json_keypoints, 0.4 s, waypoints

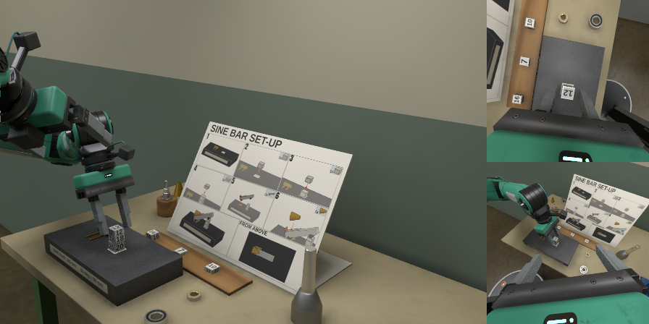R 449 -78 1148, 43 64 -63, 90 -38 23, 110. L 497 103 920, 19 -29 -94, -83 -55 0, 44. Base. Camera 555 -829 1343, 22 93 -30, 98 -22 2
{"right": {"points": [397.4, -155.1, 1223.3, 391.1, -53.0, 1132.9, 507.6, -102.6, 1162.2]}, "left": {"points": [474.3, 137.3, 1032.2, 470.5, 84.9, 919.6, 523.7, 120.3, 919.5]}, "base": [0.0, 0.0, 0.000]}

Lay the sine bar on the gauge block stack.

{"right": {"points": [397.3, -155.2, 1223.2, 391.0, -53.2, 1132.8, 507.5, -102.8, 1162.3]}, "left": {"points": [473.3, 144.5, 1070.6, 446.7, 77.1, 958.2, 545.0, 142.5, 957.8]}}
